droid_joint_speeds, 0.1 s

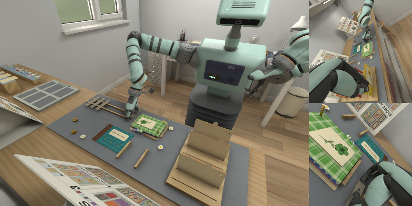R joints 97 96 -99 120 -131 53 -132, 507 -340 829, -10 1 -99, 99 -2 -10, 15, tips 14 20 90, 14 59 91, 5 37 63. L joints -4 134 47 127 149 -50 13, 383 126 1053, 0 0 -100, -53 84 0, 0, tips 12 -34 104, 18 -42 105, 4 -41 105. Torso joints 150. Base. Camera 979 37 1345, -72 -38 -58, -48 88 2

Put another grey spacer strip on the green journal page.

[0.10, 0.05, 0.05, 0.04, 0.05, 0.17, -0.04, 0.82, 0.000, 0.000, 0.000, 0.000, 0.000, 0.000, 0.000, 0.000, 0.000, 0.00, 0.00, 0.00, 0.00, 0.00, 0.00, 0.00, 1.00, 0.000, 0.000, 0.000, 0.000, 0.000, 0.000, 0.000, 0.000, 0.000, 0.000, 0.000, 0.000, 0.00]
